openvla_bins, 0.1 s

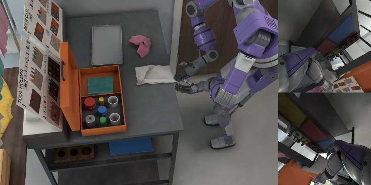R 224 -128 2257, -86 12 -50, -27 72 64, 82, tips 15 -2 124, 21 95 126, 4 95 125, -12 95 121. L 235 -46 2204, -91 -36 -20, 35 -43 -83, 82, tips 15 2 124, 21 -95 126, 4 -95 125, -13 -96 122. Base. Camera 2507, -2 -58 -81

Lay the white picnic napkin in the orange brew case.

121 128 127 128 127 129 218 128 129 128 128 128 128 128 128 128 128 128 128 121 128 127 129 125 130 217 128 127 128 128 128 128 128 128 128 128 128 128 128 128 128
